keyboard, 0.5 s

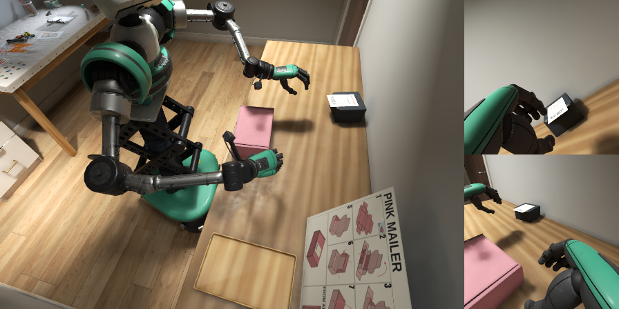R 59 661 499, -5 78 62, 97 -11 22, 62, tips 15 8 124, 21 84 125, 4 87 125, -12 87 122, -27 97 106. L 241 647 831, 61 79 -4, -79 61 8, 34, tips 15 -23 124, 21 -72 126, 4 -72 126, -13 -73 122, -27 -75 109. Base. Camera 1591, -4 79 62, 100 6 0

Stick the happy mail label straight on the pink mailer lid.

R> d2 r4 w19 k15 q12 l7 x16 thumb 0 5 0 index 0 -7 0 middle 0 -8 0 ring 0 -8 0 little 1 -11 3 L> d68 f1 w1 q3 l6 z2 middle 0 -1 0
